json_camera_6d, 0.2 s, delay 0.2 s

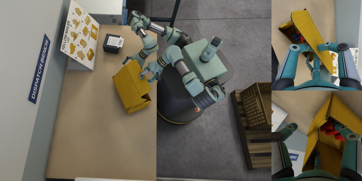R -48 -132 1270, -59 56 58, 46 82 -33, 120, tips 0 -66 147, 53 34 149, -63 41 146. L 37 -69 1124, -66 53 53, -61 3 -79, 0, tips 0 11 132, 5 -4 133, -6 -4 132. Base. Camera 1278, 1 -35 -94
{"right": {"position": [-0.048, -0.132, 1.270], "rotation": [0.664, -0.070, 0.745, 0.459, 0.824, -0.332], "gripper": 0.120, "thumb": [0.000, -0.066, 0.147], "index": [0.053, 0.034, 0.149], "middle": [-0.063, 0.041, 0.146]}, "left": {"position": [0.037, -0.069, 1.124], "rotation": [0.438, 0.846, -0.303, -0.611, 0.033, -0.791], "gripper": 0.000, "thumb": [0.000, 0.011, 0.132], "index": [0.005, -0.004, 0.133], "middle": [-0.006, -0.004, 0.132]}, "base": [0.000, 0.000, 0.000]}

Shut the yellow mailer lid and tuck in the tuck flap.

{"right": {"position": [-0.062, -0.203, 1.269], "rotation": [0.600, -0.127, 0.790, 0.541, 0.791, -0.285], "gripper": 0.142, "thumb": [0.000, -0.065, 0.147], "index": [0.083, 0.044, 0.137], "middle": [-0.072, 0.038, 0.142]}, "left": {"position": [0.036, -0.067, 1.129], "rotation": [0.437, 0.844, -0.310, -0.622, 0.035, -0.782], "gripper": 0.004, "thumb": [0.000, -0.003, 0.122], "index": [-0.013, 0.007, 0.115], "middle": [0.011, 0.006, 0.116]}, "base": [0.000, 0.000, -0.001]}
